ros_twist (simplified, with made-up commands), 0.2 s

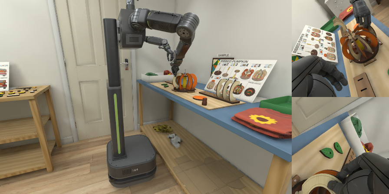R 405 -93 943, 36 5 -93, -7 100 2, 0, tips 25 39 102, 19 49 105, 4 37 101, -8 36 47, -18 35 43. L 489 217 1062, 0 0 -100, -34 94 0, 18, tips 13 -24 104, 20 -55 106, 6 -54 105, -8 -34 55, -18 -33 50. Base. Camera -157 -1122 1088, 26 92 -28, 96 -28 -1

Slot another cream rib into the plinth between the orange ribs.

right_twist: {linear: {x: 0.004, y: 0.001, z: 0.002}, angular: {x: -0.05, y: 0.00, z: 0.31}}
right_gripper: {position: 0.000}
right_thumb: {thumb_x: -0.006, thumb_y: 0.003, thumb_z: -0.006}
right_index: {index_x: 0.000, index_y: 0.010, index_z: 0.010}
right_middle: {middle_x: 0.000, middle_y: 0.005, middle_z: 0.001}
right_ring: {ring_x: 0.000, ring_y: 0.000, ring_z: 0.000}
right_little: {little_x: 0.000, little_y: 0.000, little_z: 0.000}
left_twist: {linear: {x: 0.000, y: 0.000, z: 0.000}, angular: {x: 0.00, y: 0.00, z: 0.00}}
left_gripper: {position: 0.018}
left_thumb: {thumb_x: 0.000, thumb_y: 0.000, thumb_z: 0.000}
left_index: {index_x: 0.000, index_y: 0.000, index_z: 0.000}
left_middle: {middle_x: 0.000, middle_y: 0.000, middle_z: 0.000}
left_ring: {ring_x: 0.000, ring_y: 0.000, ring_z: 0.000}
left_little: {little_x: 0.000, little_y: 0.000, little_z: 0.000}
cmd_vel: {linear: {x: 0.000, y: 0.000}, angular: {z: 0.00}}
